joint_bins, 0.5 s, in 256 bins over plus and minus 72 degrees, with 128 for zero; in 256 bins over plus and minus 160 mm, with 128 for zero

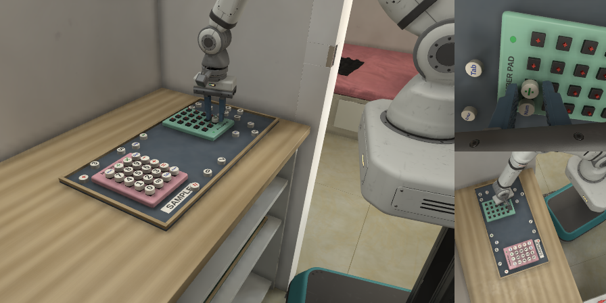R joints 14 46 108 -7 26 82, 556 -124 47, -1 -7 -100, 100 2 -1, 28. Torso joints 540. Base. Camera 278 765 482, 22 -83 -51, -96 -28 4

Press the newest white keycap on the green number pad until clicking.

131 126 127 144 132 111 16 128 128 128 128
